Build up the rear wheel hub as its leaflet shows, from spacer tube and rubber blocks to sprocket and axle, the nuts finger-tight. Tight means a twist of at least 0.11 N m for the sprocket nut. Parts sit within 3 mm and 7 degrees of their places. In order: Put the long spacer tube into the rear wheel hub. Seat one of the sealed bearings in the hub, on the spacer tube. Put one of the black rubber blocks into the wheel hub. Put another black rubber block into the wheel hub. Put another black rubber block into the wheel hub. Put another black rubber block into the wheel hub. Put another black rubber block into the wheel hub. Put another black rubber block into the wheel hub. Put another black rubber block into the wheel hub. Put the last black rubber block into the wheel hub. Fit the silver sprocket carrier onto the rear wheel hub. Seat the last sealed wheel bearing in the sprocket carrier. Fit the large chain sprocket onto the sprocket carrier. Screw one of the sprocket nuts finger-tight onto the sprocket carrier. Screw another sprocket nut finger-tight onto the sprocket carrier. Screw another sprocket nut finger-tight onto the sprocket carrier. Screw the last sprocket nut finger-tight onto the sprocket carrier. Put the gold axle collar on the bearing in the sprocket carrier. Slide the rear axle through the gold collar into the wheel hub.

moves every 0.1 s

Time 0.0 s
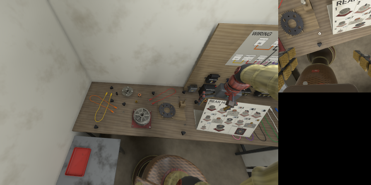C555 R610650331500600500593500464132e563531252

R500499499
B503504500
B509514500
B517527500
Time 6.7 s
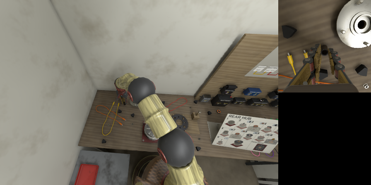C556 R467729385500600499593499464017e505590315

hold
hold
R502489497
R505480494
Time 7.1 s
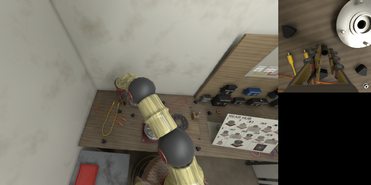C556 R467728384500600499593499464017e505589315

R515471484
R527469471500500500500
R536468462
R541470457
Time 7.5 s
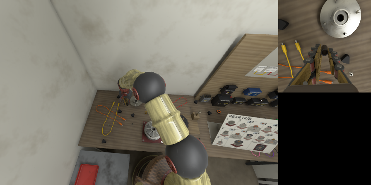C556 R477716374500600501593501464016e512573306

R544473454
R544476453
R544477452
R545478453
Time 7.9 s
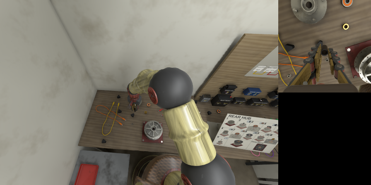C556 R496706355499600501593501464016e524556292

R546480452
R546482451
R546485451e523477470
R545488453
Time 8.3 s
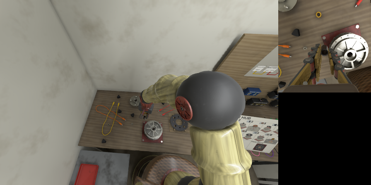C556 R515699334499600501593501464016e535544277

R539497458
R532506466
R520511479
R509512490
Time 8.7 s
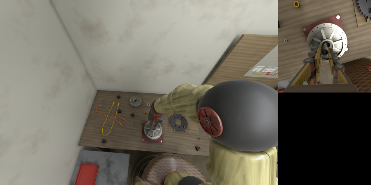C555 R528701321500600500593500464016e540542271

R503508497
hold
hold
hold
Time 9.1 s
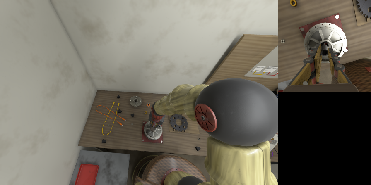C556 R529704320500600500593499464016e541543271

hold
hold
hold
hold
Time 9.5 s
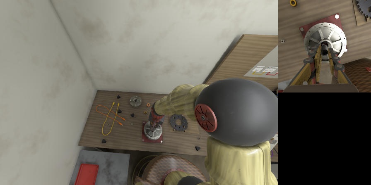C555 R529704320500600500593499464016e540543272

R501502498
R502505497
R502506498
R502505499
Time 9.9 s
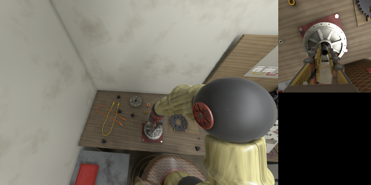C555 R529706320500600500593499464016e540544274

R502505498
R501505498
R500504499
R500504499
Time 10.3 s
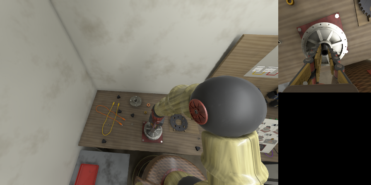C555 R529709320500600500593499464016e540545276

hold
hold
R501497498
R501493498
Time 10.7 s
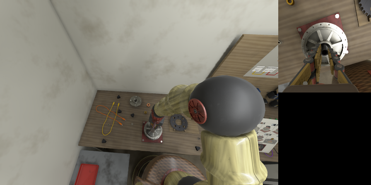C555 R529709320500600500593500464016e540545276

R501490499
R501490499
R500493498
hold
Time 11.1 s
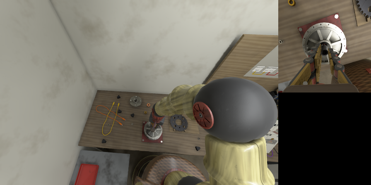C555 R529706319500600500593500464016e540544273

hold
hold
R501501499
R501503499
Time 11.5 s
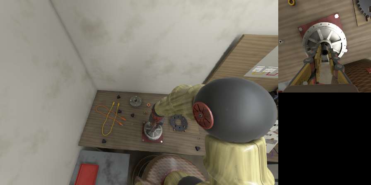C555 R529706319500600500593499464016e540544274

R501505499
R501505499
R500505499
R500504499501499501500
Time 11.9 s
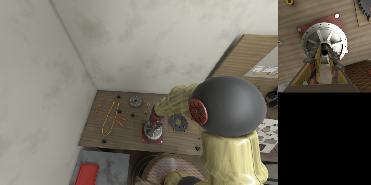C555 R529709320500600500593499464016e540546276

hold
R501499499500500500500
hold
hold
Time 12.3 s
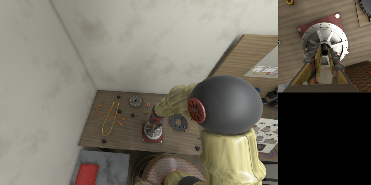C555 R529710320500600500593500464016e540546277

R500501498
R501503498
R501504499
R501504499
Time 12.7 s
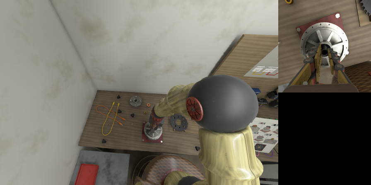C555 R529711320500600500593500464016e539547278

hold
hold
hold
hold
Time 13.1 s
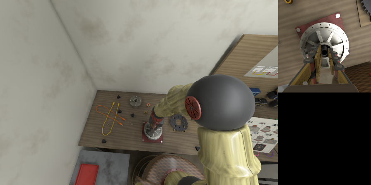C555 R529712319500600500593500464016e539548279

R500499499500500500511
hold
hold
hold
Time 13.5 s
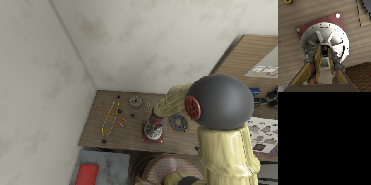C555 R529712319500600500593500464019e539548279

hold
hold
hold
hold
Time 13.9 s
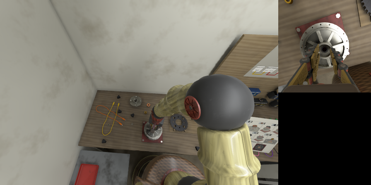C555 R529712319500600500593500464028e539548279

R501491499
R500484502500500500523
R499482514
R498486527
